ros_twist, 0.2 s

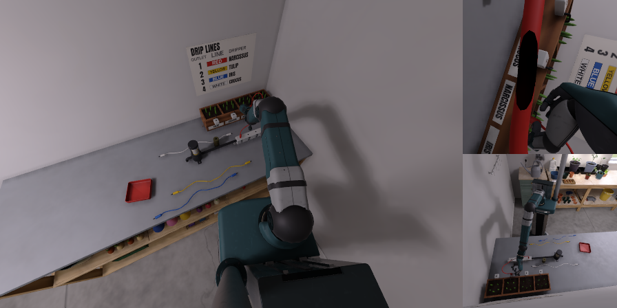R 830 -51 987, 65 -59 -48, 67 74 0, 14, tips 17 26 107, 17 68 108, 6 43 74. Base. Camera 8 166 1742, 52 -6 -85, -10 -99 0

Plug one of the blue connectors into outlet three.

twist: {linear: {x: -0.139, y: 0.023, z: 0.065}, angular: {x: 0.00, y: -0.01, z: 0.02}}
gripper: {position: 0.014}
thumb: {thumb_x: 0.000, thumb_y: 0.000, thumb_z: 0.000}
index: {index_x: 0.000, index_y: 0.000, index_z: 0.000}
middle: {middle_x: 0.000, middle_y: 0.000, middle_z: 0.000}
cmd_vel: {linear: {x: 0.000, y: 0.000}, angular: {z: 0.00}}
